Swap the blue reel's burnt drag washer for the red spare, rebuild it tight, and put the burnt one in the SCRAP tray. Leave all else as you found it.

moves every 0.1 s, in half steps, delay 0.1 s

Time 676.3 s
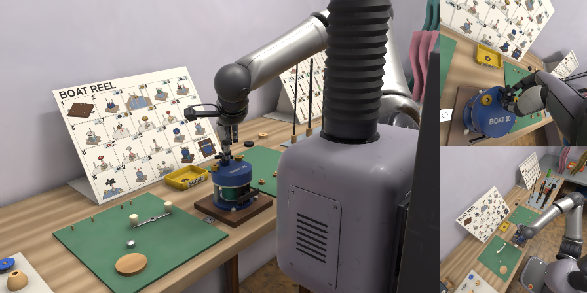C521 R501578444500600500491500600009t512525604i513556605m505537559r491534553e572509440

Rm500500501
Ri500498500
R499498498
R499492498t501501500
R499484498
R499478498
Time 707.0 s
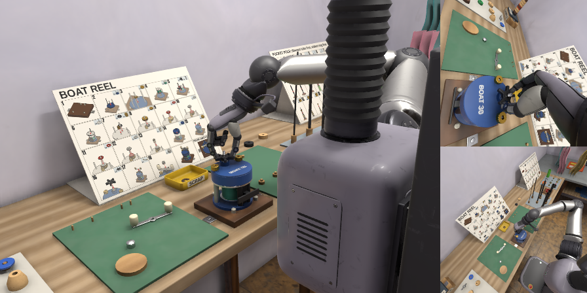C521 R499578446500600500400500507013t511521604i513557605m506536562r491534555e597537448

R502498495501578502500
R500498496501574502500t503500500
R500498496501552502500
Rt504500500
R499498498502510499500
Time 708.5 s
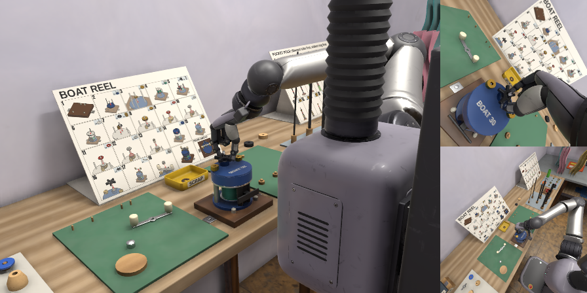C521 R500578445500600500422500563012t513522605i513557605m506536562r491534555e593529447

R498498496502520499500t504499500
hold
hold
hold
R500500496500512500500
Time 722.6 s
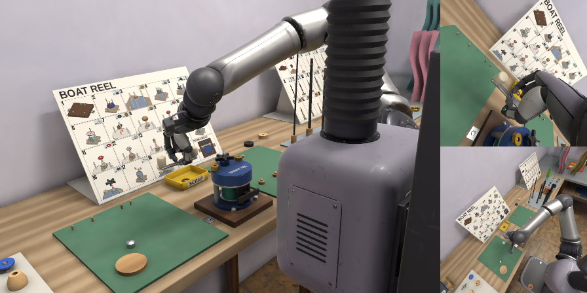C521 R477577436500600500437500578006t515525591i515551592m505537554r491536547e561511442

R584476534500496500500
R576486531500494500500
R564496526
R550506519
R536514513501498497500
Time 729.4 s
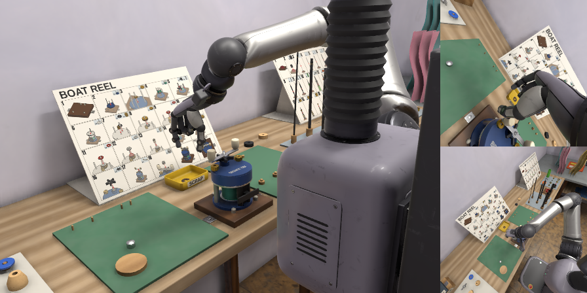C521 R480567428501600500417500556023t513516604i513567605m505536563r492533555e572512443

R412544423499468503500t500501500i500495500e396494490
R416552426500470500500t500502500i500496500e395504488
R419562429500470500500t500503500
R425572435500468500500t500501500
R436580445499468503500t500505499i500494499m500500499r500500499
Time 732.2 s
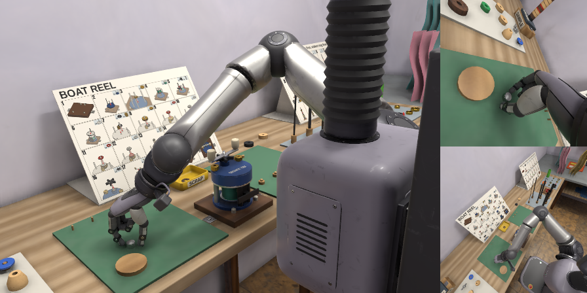C521 R452605404500600500400500510014t513520605i513558605m506536563r492533556e529525441

Rt500507500i500490501
hold
Rt500504500i500494500
Rt500501500i501495499
Rt500506498i501492497m500500499r500500499
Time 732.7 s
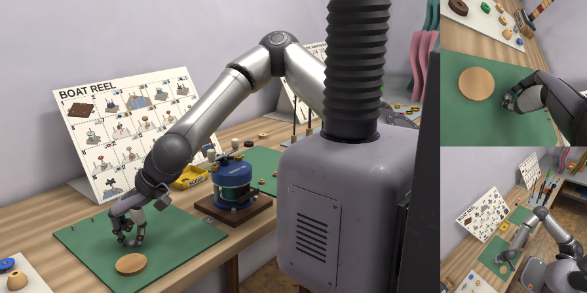C521 R452605404500600500400500510006t513526605i513551606m506536563r492533556e529525441

Rt501510497i502488496m500500497r500500498
Rt501513495i502487495r500500497
Rt501513496i502488496m500500497
Rm500500497r500500498
Rr500500498
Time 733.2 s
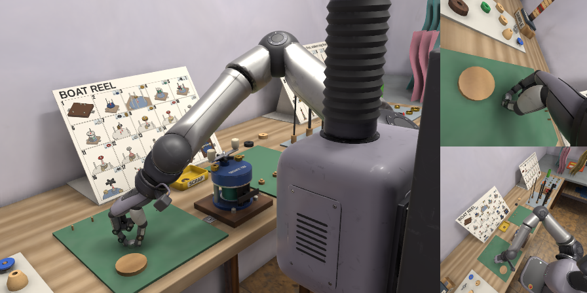C521 R452605404500600500400500510004t513526604i513549606m506537559r492533553e529525441

Rm500500497r500500498
hold
Rm500500497r500500498
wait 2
R499488498m500500498r500501498
R500474500498494501500
R501454502500472500500
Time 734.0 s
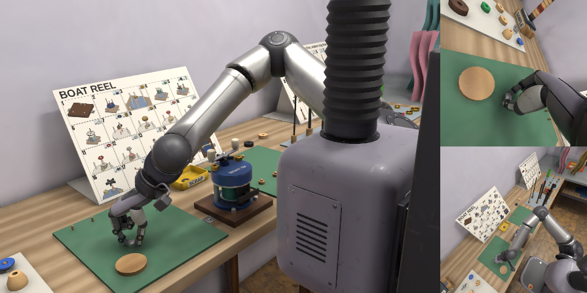C521 R452604404500600500400500510004t513527604i513549606m506537555r492534549e529524441

R504440503500446500500m500501499r500501499e542488517
R507428505501428502500e550510533
R511422508499422503500e553546552
R516420514501418502500e545566554
R527418522500412500500e535572547
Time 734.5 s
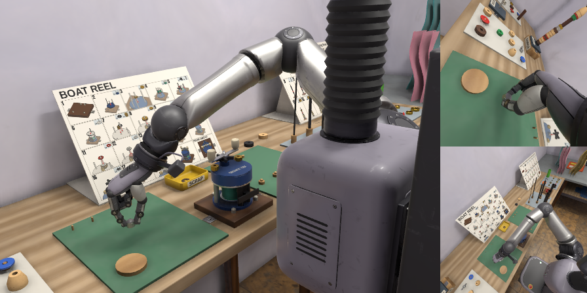C521 R453592405500600500404500473004t513527604i513549606m506538553r492535547e538524446

R538418530500406500500e524564535
R548420537500404500500e514550524
R553428543500402500500e505536513
R560438548500402500500e496524506
R566448552499402498500e492516502
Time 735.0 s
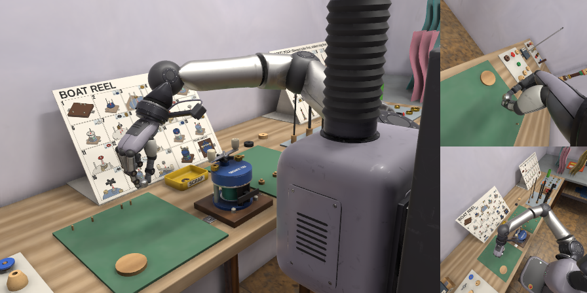C521 R461575412499600500442500418004t513527604i513550606m506538553r492535547e543537453

R570458554499404498500e487514500
R572466558501404497500e490510498
R574476559502404499500
R575484561504404498500e500488496
R576492562504404498500e507466492
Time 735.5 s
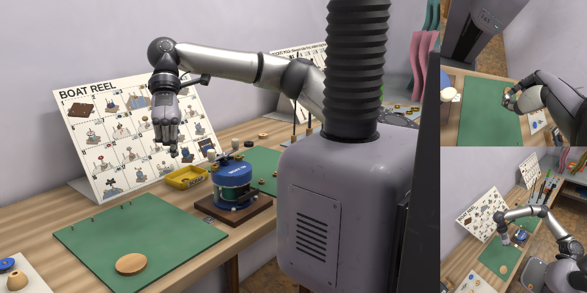C521 R476565424499600499511499401004t513527604i513549606m506538553r492535547e542540454

R575500561504404498500e517438485
R574506557503404496500e523406470
R570512554503406496500e523390457
R560518548503408496500e519402453
R549522540504416498500e515432463
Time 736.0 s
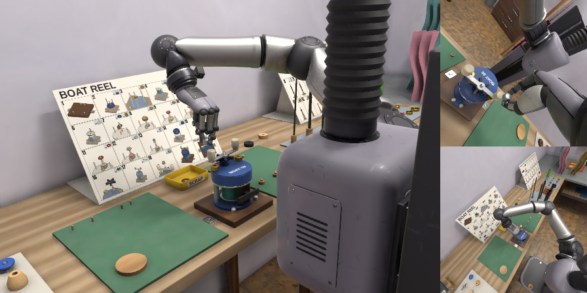C521 R492566438499600499574500432004t513527604i513550606m506538553r492535547e546526450

R537526528504444498500e513468482
R522526518502472499500
R512518510
hold
R502502499
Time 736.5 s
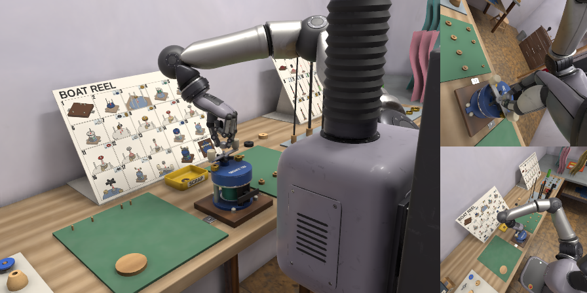C521 R500571444499600499594500465004t513527604i513550606m506538553r492535547e549519446

R501500497502500499500
hold
R499498498
R497498499
hold
hold
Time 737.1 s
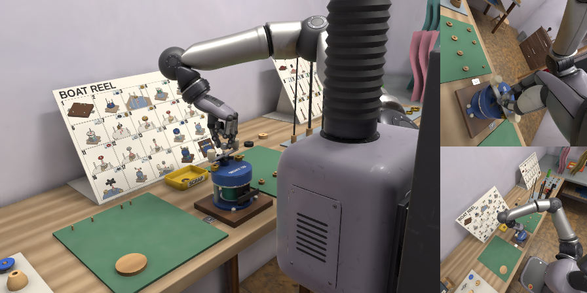C521 R500571444500600500594500465004t513527604i513550606m506538553r492535547e549519446

R498500496t502512496r500501499
R498502496
R499506498
R499508498
R499508498
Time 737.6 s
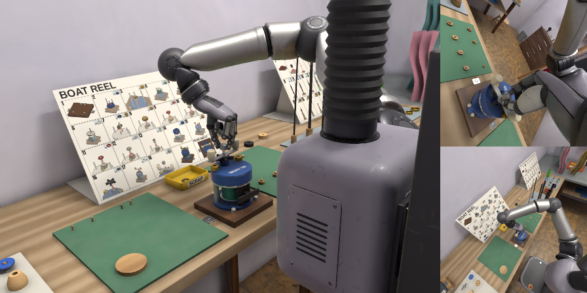C521 R499572444500600500594500465004t514527604i513550606m506538553r491536547e549519446

R499506498
R499506498
hold
hold
hold
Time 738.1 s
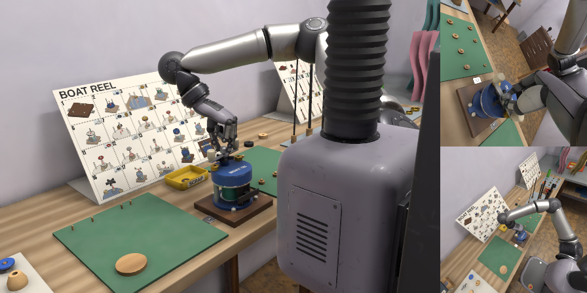C521 R499574444500600500594500465004t514527604i513550606m506538553r491536546e548519446

R500500500500544500500
R497500499500586500500
R498500501500618500500
R498500501500626500500
R497498499500628500500
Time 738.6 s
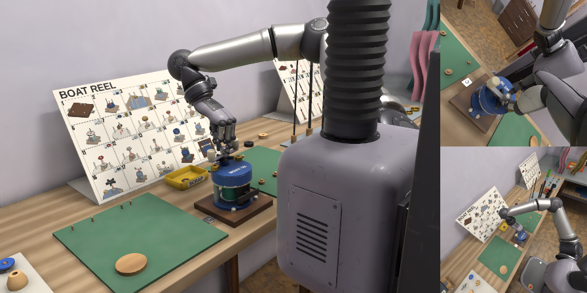C521 R499574444500600500566500425004t513527604i513550606m506538553r491536546e551520447

R497498499500630500500
R498498501500630500500
R498500501500630500500
R498500501498630501500
R498500501499630503500
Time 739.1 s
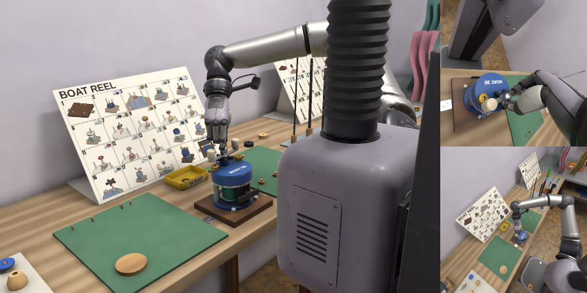C521 R499574444501600501475501403004t513527604i513550606m506538553r491536546e569519448

R500498500501628502500
R499498498501626502500
R499498498500612500500e558460442
R499500498500596500500e551486463
R499500498500584500500e550522493
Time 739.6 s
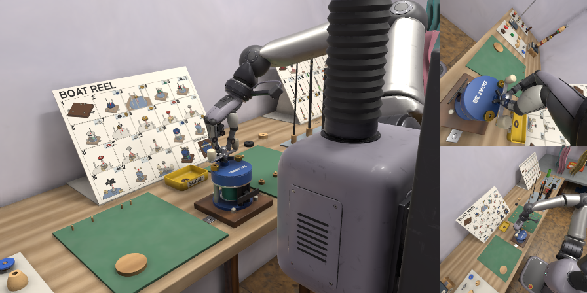C521 R499574445501600500408501461004t513527604i513550606m506538553r491536546e588513439

R499500498500584500500
R500498500501588502500
R499498498501592502500e514520506
R499498498501602502500e495494498
R499498498500610500500e469472496
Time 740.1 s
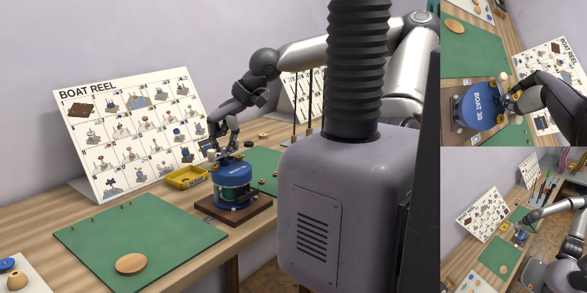C521 R499574445501600500403501526004t513527604i513550606m506538553r491536546e595518439

R499498498502618499500e445466503
R500498500502624499500e423472516
R502498499503628501500e402466514
R501498497503628501500
R499498498503596501500e411458487
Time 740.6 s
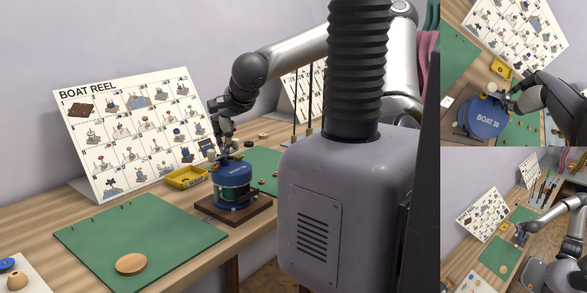C521 R500574445500600499460501592004t513527604i513550606m506538553r491536546e584512440

hold
R499498498500518500500
hold
hold
hold
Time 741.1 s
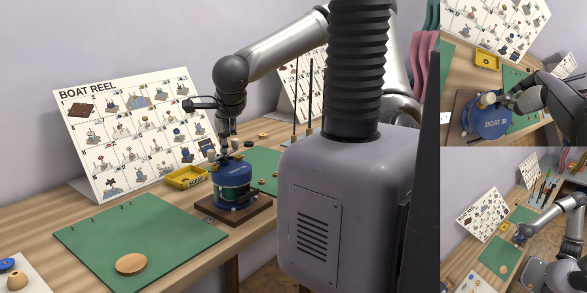C521 R500574445500600500492500600004t513527604i513550606m506538553r491536546e572507438

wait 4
Rt501507499i501492498
Rt500501500i500499500
Rt500499500i500501500
Rt500498500i500502500
Rt500497499i499503499
Rt500495499i499507499m500500501r500499501
Rt500496500i500506499m500500503r500499504
Rt500499501i500504500m500499504
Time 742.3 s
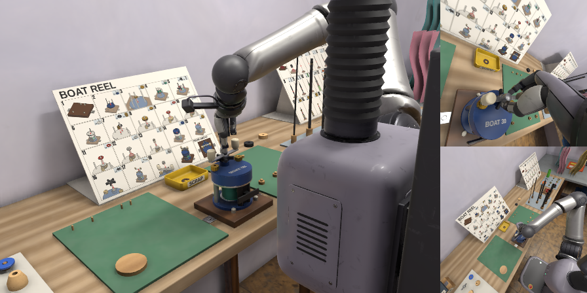C521 R499574445500600500492500600010t513523604i513554606m506538553r492536547e572507438

R499498498500484500500m500499506r500499505
R497498499500444500500i500499500m499499506r500499505
R497500499500406500500t500501500m500500502e588578541
R499500498500382500500m500500502r500499503
R500500500500374500500m500500502e601618541
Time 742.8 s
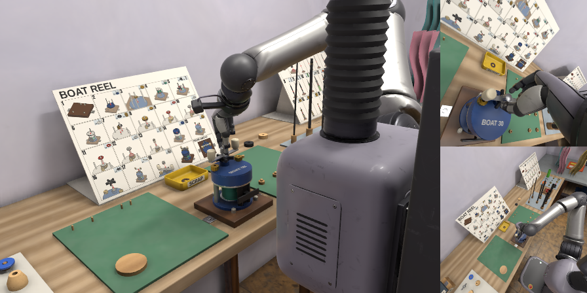C521 R499574445500600500465500594012t513522605i513557605m505536560r492534554e579512441

R497498499501372502500r500500501
R497498499501372502500
R497498499501372502500
R497498499501370502500
R497498499501370502500
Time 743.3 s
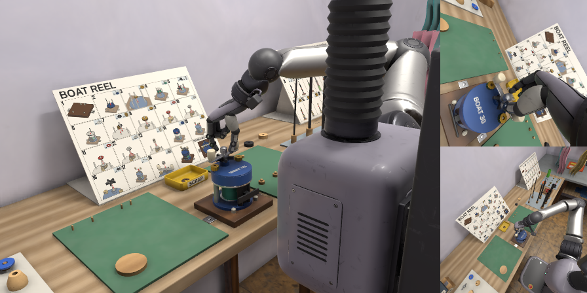C521 R499574445501600499403501526012t513522605i513557605m505536562r492534555e596533447

R497498499501370502500
R496498497501370502500
R496498497499370503500
R496498497498370501500
R498500496498370501500
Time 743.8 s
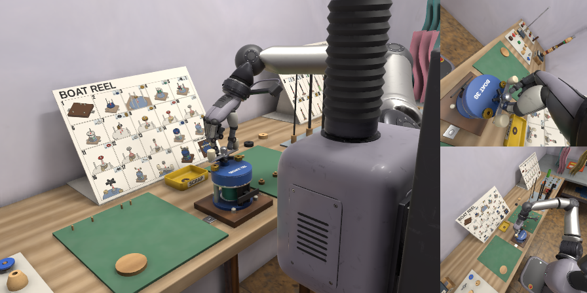C521 R499574445501600501424501435012t513522605i513557605m505536562r492534555e587534451

R497500495498370501500e395494519
R500500496498372501500
R500498496500372500500
R501498497500372500500
R500498496500372500500e412478486
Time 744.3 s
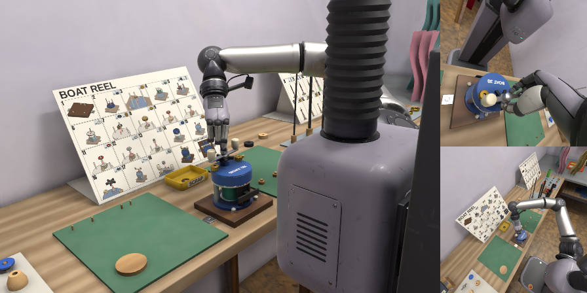C521 R499574444500600500512500401012t513522605i513557605m505536562r492534555e565532455

R501500497500372500500e423454472
R501498497502372499500e436440463
R501498497502388499500
R501498497500428500500
R500498500500466500500
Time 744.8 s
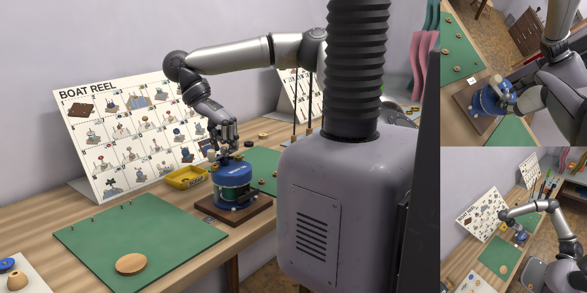C521 R499574444500600500588500452012t513522605i513557605m505536562r492534555e550524450

R500498500
hold
hold
Rt500505500i500495500
hold
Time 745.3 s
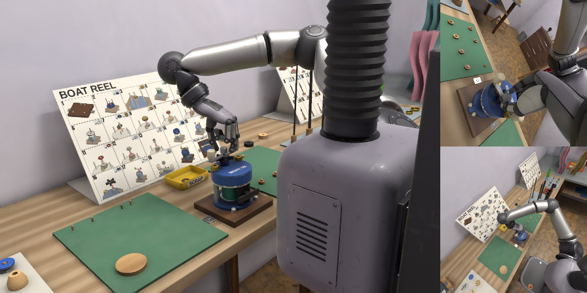C521 R499574444500600500594500465012t513522605i513557605m505536562r492534555e549523449

Rt500506500i500495500
Rt500505500i501495500
Rt500503499i500497499
Rt500507497i501493497m500500499r500500498
Rt501511496i502489496m500500497
Rr500500497
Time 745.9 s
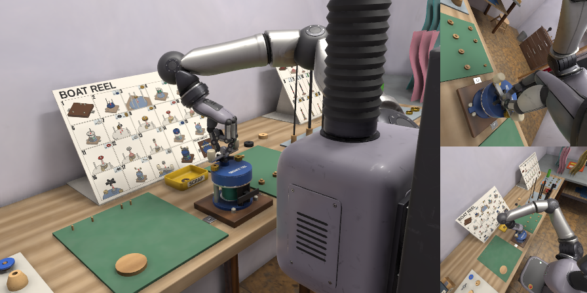C521 R499574444500600500594500465004t513527604i513551605m505536562r492534554e549523449

Rm500500497
Rm500500497r500500498
Rr500500498
Rm500500497r500500498
R499498498500516500500
R499498498500556500500m500500497r500500498
R499498498500596500500
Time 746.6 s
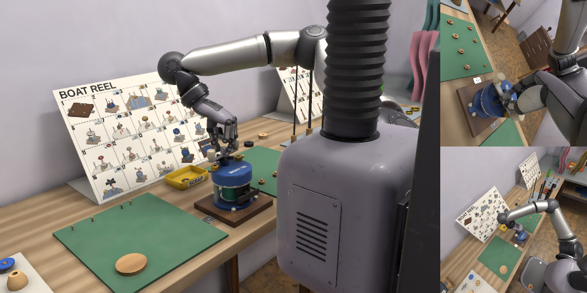C521 R499574444500600500593500463004t513528604i514551605m505537556r492534550e549523449

R499498498500618500500
R499498498500626500500t503510497m500501499r500501498
R498498496500628500500
R498498496500628500500
R499498498500628500500
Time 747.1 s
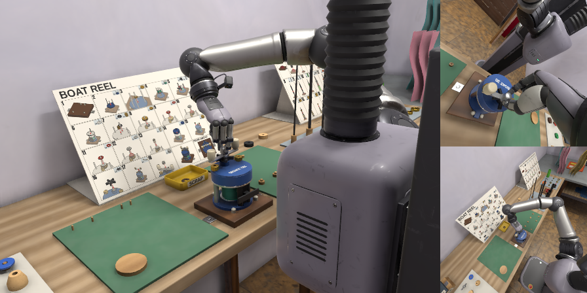C521 R499574444500600501536501407004t513528604i514551605m506537553r492535548e559523451

R499498498500628500500t502511497m500501499r500501499
R499498498498628501500
R499498498498628501500
R497498499498628501500
R499498498500628500500e587498463
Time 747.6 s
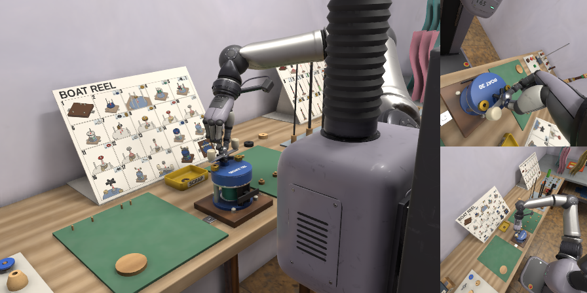C521 R499574445501600501443501418004t513527604i514551605m506538552r492536547e581523448

R499498498501626502500e571496462
R498498496501620502500e552476456
R498498496499610503500e531474464
R498498496499602503500e515482477
R497498499500602500500e498482487
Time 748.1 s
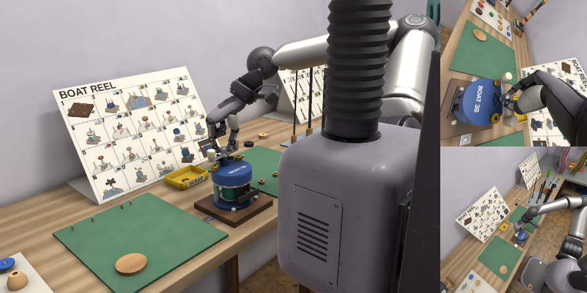C521 R499574445501600501400501496005t512527604i514551605m506538552r492536547e595519440

R498498501500608500500e477472489
R499498498502616499500e456466497
R500498500502622499500t504511496e433468509
R500498500503628501500e411472518
R498498501503630501500e391460506
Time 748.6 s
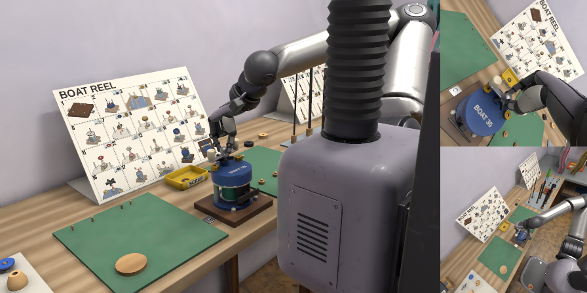C521 R499574445501600499429501570004t512528604i514551605m506538552r492536547e590514438

R497498499503614501500
R496498497502574499500
hold
R499498498
hold
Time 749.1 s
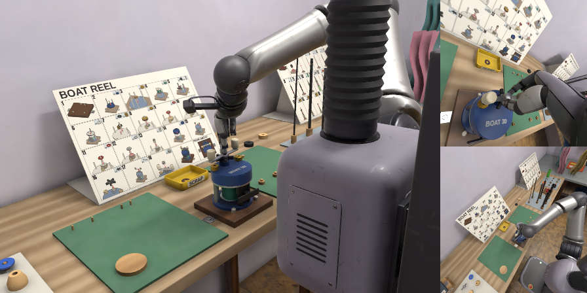C521 R499574445499600500491500600005t513527604i514551605m506538552r492536547e573507437

hold
Rt502507498i500495498
Rt500501500i500499500
Rt500499500i500501500
Rt500497500i500502500
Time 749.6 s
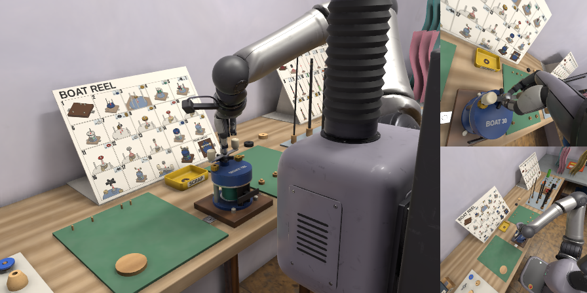C521 R499574445500600500492500600005t513527604i513551605m506538552r492536547e572507437

Rt500497500i500503500
hold
Rt500498500i500502500m500499502r500499502
Ri500502500m500499505r500499504
R500500500500484500500r500498505
R498500501500444500500t500499500i499501500m500500505r500498505e554534522
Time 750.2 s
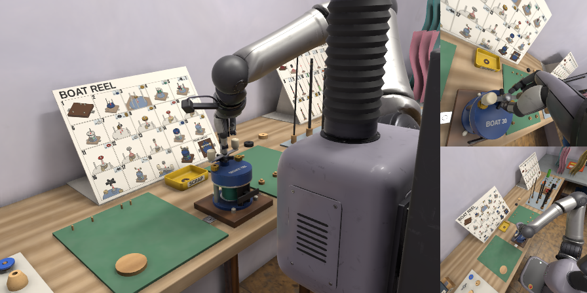C521 R499574445500600500491500600011t513523604i513556605m506537555r492535549e572507437

R497498499500406500500m500499505r500499505e588580545
R499498498500382500500
R500500500500374500500m500499503e600616539
R497498499501372502500m500500502
R497498499501372502500r500500501
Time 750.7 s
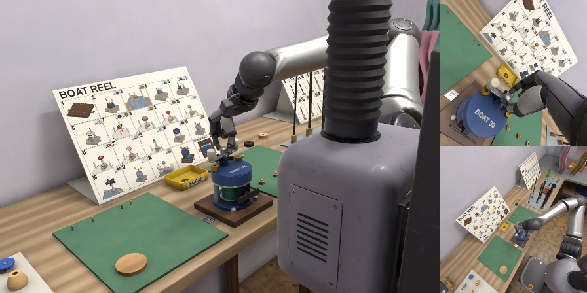C521 R499574445501600499426501568011t513522604i513556605m506536561r492534555e588522445

R497498499501372502500
R497498499501370502500
R497498499501370502500
R497498499501370502500
R496498497501370502500
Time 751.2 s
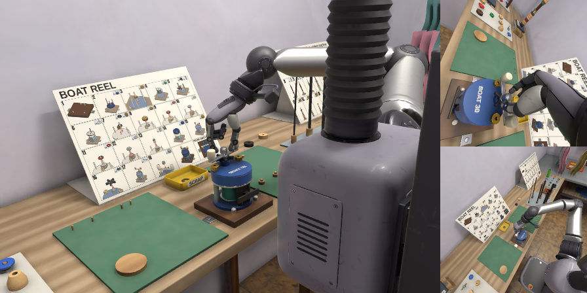C521 R499574445501600500403501478011t513522604i513556605m506536562r492534556e595535448

R496498497499370503500
R496498496499370503500
R498498496498370501500e403492524
R498500496498370501500
R500500496500372500500
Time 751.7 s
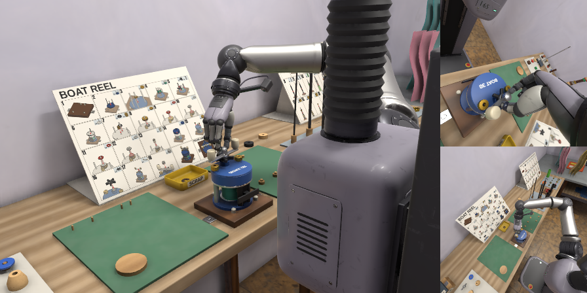C521 R499574445500600501464501407011t513522604i513556605m506536562r492534556e579533453

R500500496500372500500
R500498496500372500500
R501498497500372500500e411478487
R499498498500372500500e423454472
R501498497502372499500e435440461
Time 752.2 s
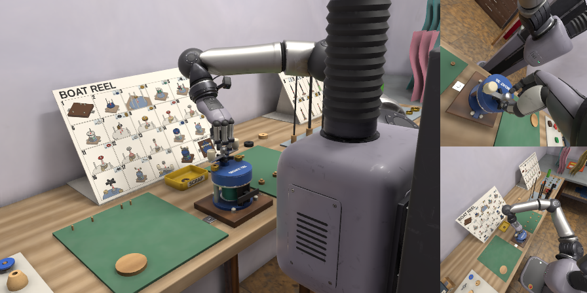C521 R499574444500600500557500418011t513522604i513556605m506536562r492534556e558531454

R501498497501388497500
R501498497499428498500
R502498499499466498500
R502498499500490500500
hold
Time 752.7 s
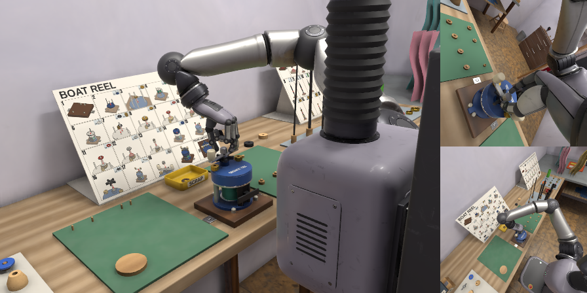C521 R499574444501600500594499465011t513522604i513556605m506536562r492534556e548523449

hold
Rt500505500i500496500
R499500498
Ri500495500
Rt500504500i501495500
Rt500501500i500499500
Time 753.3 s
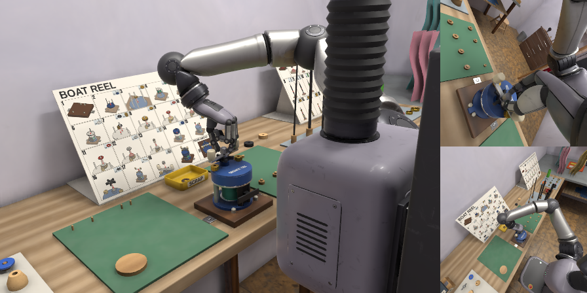C521 R499574444500600500594500465006t513526604i513553605m506536562r492534556e548523449

R499498498501508502500t501505498i501495498m500500499r500500499
R499498498501544502500t501509497i501492497m500500497r500500497
R499498498500584500500t501511496i502490496
R497498499500614500500t501510497m500500497
R497498499500624500500m500500497r500500498
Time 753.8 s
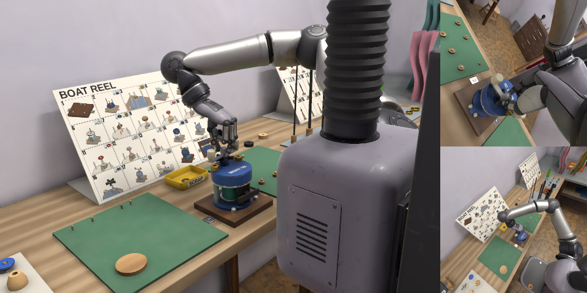C521 R499574444500600500584501446004t513528604i513551605m506536560r492534553e550523449

R497498499500628500500i501490497r500500498
R499498498500628500500m500500497r500500498
R497498499500628500500
R497498499500628500500m500500497r500500498
R499498498498628501500
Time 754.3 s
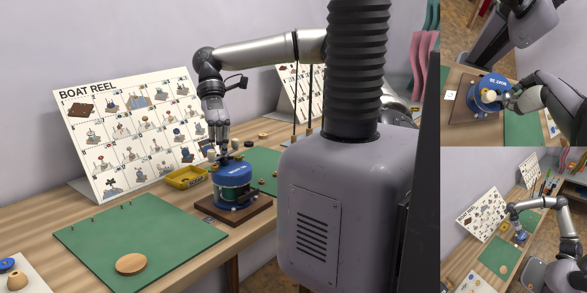C521 R499574444500600501504501400004t512528604i513551605m506537556r492534551e566523451

R501498497498628501500
R501498497499628503500t503510497m500501498r500501498e601500469
R501498497501628502500e592500465
R501498497500626500500e579504467
R500498496500622500500e557480458
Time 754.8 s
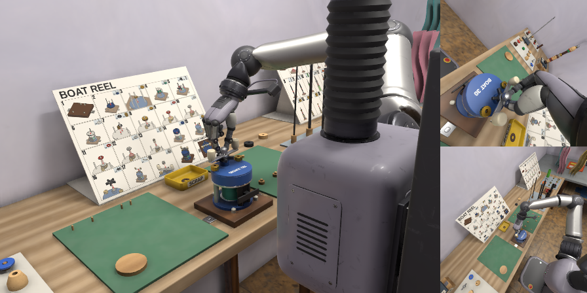C521 R499574445501600500419501441003t511528604i513550605m506537553r492534548e587522446

R500498496500614500500t504510497i501492497r500501499e536470460
R499498494503604501500e520474470
R498498496503600501500e504480482
R499498498503604501500e485472488
R499498498502612499500e463466494
